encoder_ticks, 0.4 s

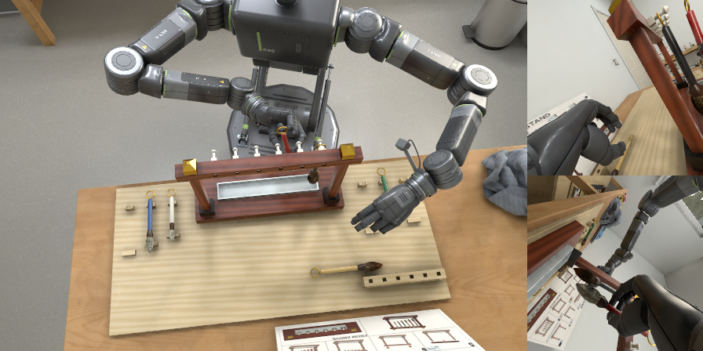R joints 114 29 -108 133 -24 -53 29, 487 82 184, 95 29 5, -30 95 13, 7, tips 15 38 123, 22 60 124, 3 60 122, -10 40 66, -22 39 60. L joints 88 72 -65 94 128 -36 -36, 614 289 138, 36 -47 -81, -65 50 -58, 23, tips 15 -28 124, 23 -66 125, 6 -66 125, -10 -40 66, -22 -39 60. Torso joints 131. Base. Camera 957 131 1090, -40 -10 -91, -20 98 -2
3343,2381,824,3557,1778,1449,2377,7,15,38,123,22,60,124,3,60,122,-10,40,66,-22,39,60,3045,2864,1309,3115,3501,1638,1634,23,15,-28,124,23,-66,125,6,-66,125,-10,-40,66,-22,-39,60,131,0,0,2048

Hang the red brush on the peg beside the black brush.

3423,2331,807,3531,1910,1474,2328,0,16,49,119,21,54,122,3,55,120,-10,40,65,-21,39,60,3046,2864,1308,3116,3500,1639,1636,22,15,-29,124,23,-66,125,6,-66,125,-9,-40,66,-21,-39,60,131,0,0,2048
